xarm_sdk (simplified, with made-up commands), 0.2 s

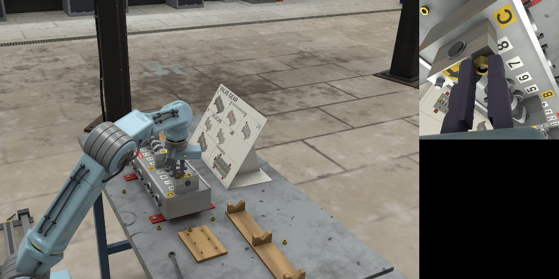R 545 195 186, -1 0 -100, -94 33 1, 12. Base. Camera 83 -1005 922, 39 81 -43, 90 -43 1
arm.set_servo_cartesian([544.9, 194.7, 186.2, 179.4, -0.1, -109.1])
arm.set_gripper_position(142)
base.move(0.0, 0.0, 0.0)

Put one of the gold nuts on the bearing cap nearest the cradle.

arm.set_servo_cartesian([546.9, 197.1, 185.2, 179.8, -0.7, -135.6])
arm.set_gripper_position(1)
base.move(0.0, 0.1, 0.0)
